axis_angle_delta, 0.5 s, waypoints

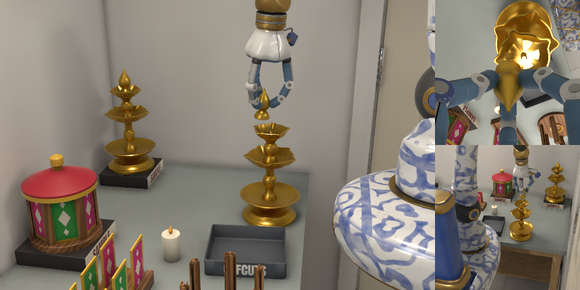R 387 -150 268, 8 -3 -100, -58 81 -8, 22, tips 0 -18 146, 17 10 146, -17 11 146. Base. Camera 237 842 555, 23 -91 -36, -97 -24 -2

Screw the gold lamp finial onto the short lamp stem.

position: -1.7 0.0 -1.9; rotation: 0.11 0.40 0.91 12.0; gripper: 0.8; thumb: 0.0 2.4 -1.3; index: -2.9 -1.7 -2.1; middle: 2.9 -1.7 -2.1
base: 0.0 0.0 0.0
